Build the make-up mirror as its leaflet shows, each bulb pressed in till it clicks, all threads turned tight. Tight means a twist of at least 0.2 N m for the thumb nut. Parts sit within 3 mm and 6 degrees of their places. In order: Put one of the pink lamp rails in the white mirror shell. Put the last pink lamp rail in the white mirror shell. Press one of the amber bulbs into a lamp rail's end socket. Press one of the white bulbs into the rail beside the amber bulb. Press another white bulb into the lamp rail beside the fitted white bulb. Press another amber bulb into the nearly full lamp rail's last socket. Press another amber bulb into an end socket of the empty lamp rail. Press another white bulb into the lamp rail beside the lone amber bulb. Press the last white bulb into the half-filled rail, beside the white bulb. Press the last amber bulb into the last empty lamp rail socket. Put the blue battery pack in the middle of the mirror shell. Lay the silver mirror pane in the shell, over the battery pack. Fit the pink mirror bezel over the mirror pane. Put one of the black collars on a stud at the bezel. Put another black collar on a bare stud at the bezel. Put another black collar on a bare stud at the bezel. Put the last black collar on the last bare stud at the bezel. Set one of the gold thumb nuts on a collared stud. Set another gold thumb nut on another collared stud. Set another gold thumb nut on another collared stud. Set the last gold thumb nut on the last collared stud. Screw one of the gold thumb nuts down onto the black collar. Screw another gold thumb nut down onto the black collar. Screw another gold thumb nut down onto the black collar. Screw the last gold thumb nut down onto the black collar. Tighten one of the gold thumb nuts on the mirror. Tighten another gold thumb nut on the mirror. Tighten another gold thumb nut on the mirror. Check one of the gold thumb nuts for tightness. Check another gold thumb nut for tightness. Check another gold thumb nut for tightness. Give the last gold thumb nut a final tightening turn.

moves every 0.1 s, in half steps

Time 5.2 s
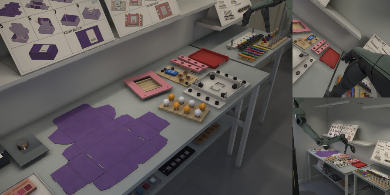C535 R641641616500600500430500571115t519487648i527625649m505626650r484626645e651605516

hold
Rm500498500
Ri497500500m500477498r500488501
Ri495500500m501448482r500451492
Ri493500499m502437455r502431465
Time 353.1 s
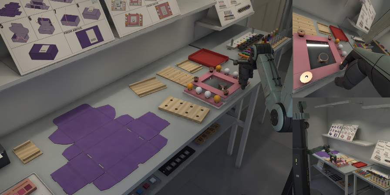C535 R613690552501600500509500600018t520529648i520579649m508552589r487548580e615654438

R482500517
R488500522i499504501
R495500526i499506501
R503500527i499508502
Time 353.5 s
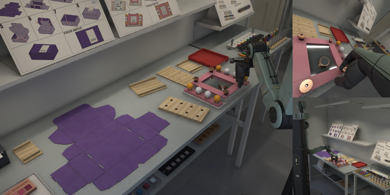C535 R610690556500600500508500600017t520529648i521578649m508552589r487548580e615654442

R511502527i498510502
R520502522i498510502
R526502513i498509501
R527500507i498506500
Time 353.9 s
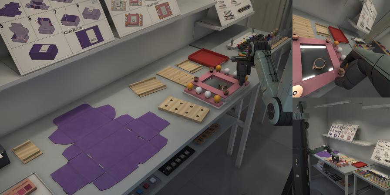C535 R614691560500600500508500600022t520529648i520588651m508552589r487548580e615654446

R517494509i499501500
R506488513i500498500
R502486513i501495499
R501486506i501495499
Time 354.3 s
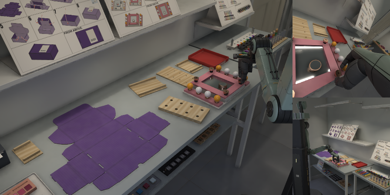C535 R615688563500600500509500600021t520529648i520586650m508552589r487548580e615654449

R500490502
R500494500
hold
hold
hold
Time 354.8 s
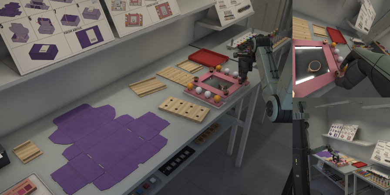C535 R615687563500600500509500600020t520529648i520584650m508552589r487548580e615654450

hold
hold
R500508500
R498516500
R499518496
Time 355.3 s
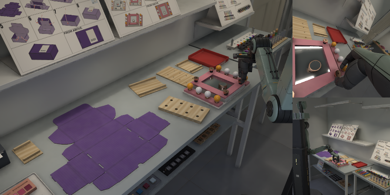C535 R615689563500600500509500600020t520529648i520584650m508552589r487548580e615654449

R499514494
R500506490
R500500488
R509500487
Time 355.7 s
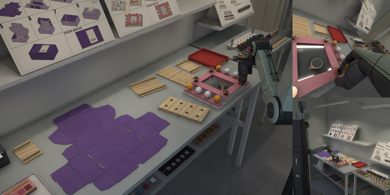C535 R615690561500600500509500600021t520529648i520585650m508552589r487548580e615654447

R517502487
R518500483i500497500
R514500478i500495500
R507500475
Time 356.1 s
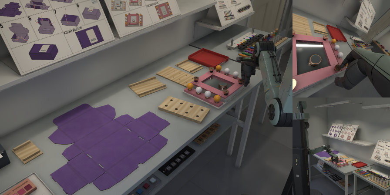C535 R619690558500600500509500600022t520529648i519588651m508552589r487548580e615654444

R501502474i501493499
R490502476i501492499
R482504476i501491499
R475502481i501491498
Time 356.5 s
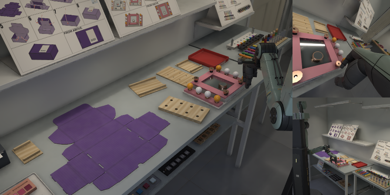C535 R618690553501600501510499600021t520529648i519585650m508552589r487548580e615654439

R467502490i501492498
R463502501i501491498
R466502506i501493499
R473496503
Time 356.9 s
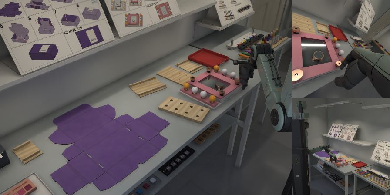C535 R613690552501600500510500599019t520529648i520580649m508552589r487548580e615654438

R478490496i500497500
R482484501
R485482505i500499500
R493488505i500504500
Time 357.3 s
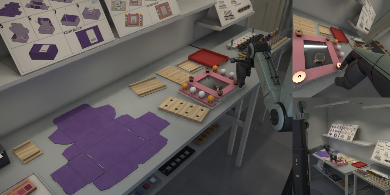C535 R610688552501600500509500600017t520529648i521578649m508552589r487548580e615654439

Ri499505500
hold
hold
R495488507
